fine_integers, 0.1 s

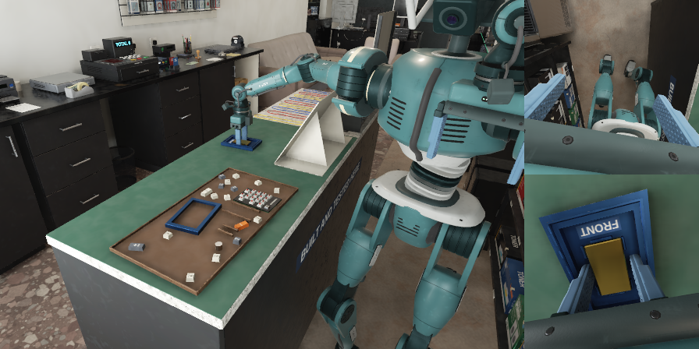R -9 -751 869, -1 0 -100, -93 -36 1, 46. L 320 148 1202, 0 0 -100, 0 -100 0, 110. Base. Camera 911 251 1440, -64 -61 -48, -70 72 2
-932,-75101,86913,25892,-17749,-88,4589,31951,14844,120160,31406,-12,-2,11000,0,0,0

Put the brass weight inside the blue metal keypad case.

-706,-75110,87463,25928,-17719,-141,5439,31989,14800,120169,31411,-11,-8,11000,6,-1,6
